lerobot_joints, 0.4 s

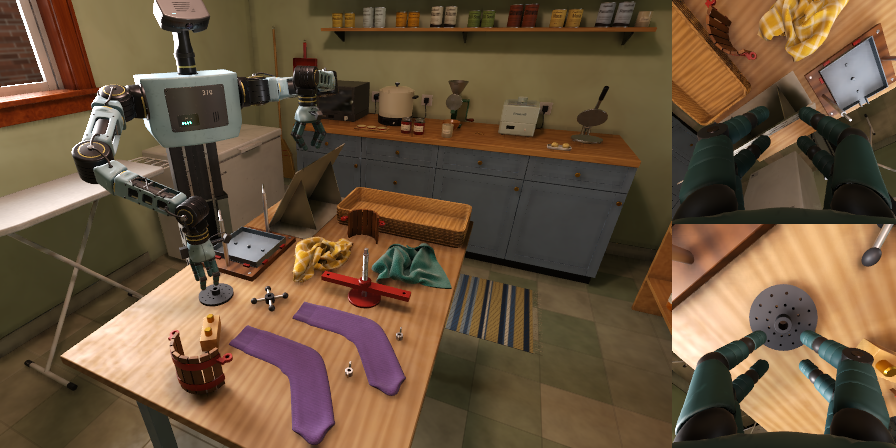R joints 65 28 -91 70 73 -70 44, 522 -158 70, 0 1 -100, 100 2 0, 34, tips 19 -26 131, 19 25 131, -19 25 131, -19 -26 131. L joints 98 81 -83 129 -80 100 -44, 359 294 360, 0 0 -100, -7 -100 0, 30, tips 19 23 131, 19 -23 131, -19 -23 131, -19 23 131. Torso joints 860. Base. Camera 1482 -336 725, -74 49 -47, 55 83 0
{"right_j1.pos": 64.8, "right_j2.pos": 28.5, "right_j3.pos": -90.9, "right_j4.pos": 70.3, "right_j5.pos": 73.1, "right_j6.pos": -70.3, "right_j7.pos": 43.8, "right_grip.pos": 31, "right_thumb_x.pos": 18.6, "right_thumb_y.pos": -25.7, "right_thumb_z.pos": 131.3, "right_index_x.pos": 18.6, "right_index_y.pos": 25.0, "right_index_z.pos": 130.9, "right_middle_x.pos": -18.6, "right_middle_y.pos": 25.2, "right_middle_z.pos": 130.8, "right_ring_x.pos": -18.6, "right_ring_y.pos": -25.8, "right_ring_z.pos": 131.2, "left_j1.pos": 98.0, "left_j2.pos": 80.7, "left_j3.pos": -83.3, "left_j4.pos": 129.2, "left_j5.pos": -79.7, "left_j6.pos": 100.4, "left_j7.pos": -44.2, "left_grip.pos": 27, "left_thumb_x.pos": 18.6, "left_thumb_y.pos": 22.8, "left_thumb_z.pos": 131.0, "left_index_x.pos": 18.6, "left_index_y.pos": -23.3, "left_index_z.pos": 131.3, "left_middle_x.pos": -18.6, "left_middle_y.pos": -23.3, "left_middle_z.pos": 131.3, "left_ring_x.pos": -18.6, "left_ring_y.pos": 23.2, "left_ring_z.pos": 130.5, "t1.pos": 859.8, "forward.pos": 0.0, "left.pos": 0.0, "turn_left.pos": 0.0}

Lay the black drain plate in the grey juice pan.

{"right_j1.pos": 61.0, "right_j2.pos": 24.9, "right_j3.pos": -91.0, "right_j4.pos": 63.4, "right_j5.pos": 71.3, "right_j6.pos": -66.9, "right_j7.pos": 48.7, "right_grip.pos": 31, "right_thumb_x.pos": 18.6, "right_thumb_y.pos": -25.6, "right_thumb_z.pos": 131.3, "right_index_x.pos": 18.6, "right_index_y.pos": 24.4, "right_index_z.pos": 131.2, "right_middle_x.pos": -18.6, "right_middle_y.pos": 24.5, "right_middle_z.pos": 131.2, "right_ring_x.pos": -18.6, "right_ring_y.pos": -26.3, "right_ring_z.pos": 131.2, "left_j1.pos": 98.0, "left_j2.pos": 80.7, "left_j3.pos": -83.4, "left_j4.pos": 129.2, "left_j5.pos": -79.7, "left_j6.pos": 100.4, "left_j7.pos": -44.2, "left_grip.pos": 27, "left_thumb_x.pos": 18.6, "left_thumb_y.pos": 22.8, "left_thumb_z.pos": 130.7, "left_index_x.pos": 18.6, "left_index_y.pos": -23.6, "left_index_z.pos": 130.6, "left_middle_x.pos": -18.6, "left_middle_y.pos": -23.6, "left_middle_z.pos": 130.6, "left_ring_x.pos": -18.6, "left_ring_y.pos": 23.5, "left_ring_z.pos": 130.6, "t1.pos": 859.8, "forward.pos": 0.0, "left.pos": 0.1, "turn_left.pos": 0.0}
